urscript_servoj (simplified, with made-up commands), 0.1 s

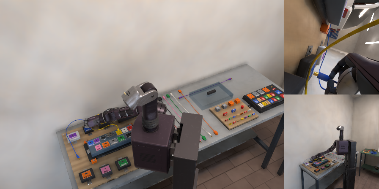R joints 16 50 -33 75 -14 14 -5, 576 -323 74, 88 -25 -40, 33 93 15, 0, tips 13 30 91, 16 43 92, 6 38 53, -8 36 47, -18 36 43. Torso joints 771. Base. Camera -143 692 1311, 23 -72 -65, -97 -25 -6
servoj([0.2775, 0.8647, -0.5783, 1.3097, -0.2366, 0.2404, -0.0844])
rq_move(255)
set_thumb([0.013, 0.030, 0.091])
set_index([0.016, 0.043, 0.092])
set_middle([0.006, 0.038, 0.053])
set_ring([-0.008, 0.036, 0.047])
set_little([-0.018, 0.036, 0.043])
set_torso([0.771])
set_base([0.000, 0.000, 0.0000])

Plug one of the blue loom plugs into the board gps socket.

servoj([0.3004, 0.8457, -0.5838, 1.2744, -0.2404, 0.2589, -0.0869])
set_thumb([0.015, 0.037, 0.087])
set_index([0.017, 0.037, 0.088])
set_ring([-0.009, 0.036, 0.046])
set_little([-0.018, 0.035, 0.043])
